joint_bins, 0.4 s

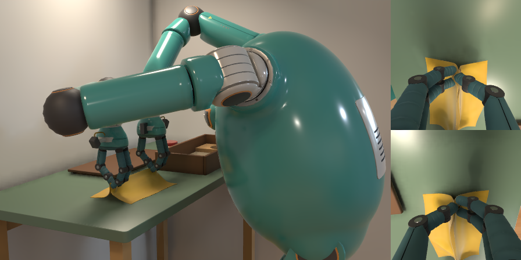R joints 131 42 -118 116 -74 49 91, 386 -57 47, -3 0 -100, -99 10 3, 0, tips 0 -5 142, 12 8 144, -12 7 144. L joints 81 54 -61 118 -99 94 73, 405 126 45, -3 0 -100, 99 -11 -3, 0, tips 0 6 142, 12 -7 144, -12 -7 144. Torso joints 442. Base. Camera -262 1209 377, 37 -91 -16, -93 -38 -1

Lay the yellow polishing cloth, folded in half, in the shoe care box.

132 136 130 131 133 133 122 0 128 128 128 128 128 128 128 128 128 134 125 131 127 134 133 131 0 128 128 128 128 128 128 128 128 128 128 128 128 128
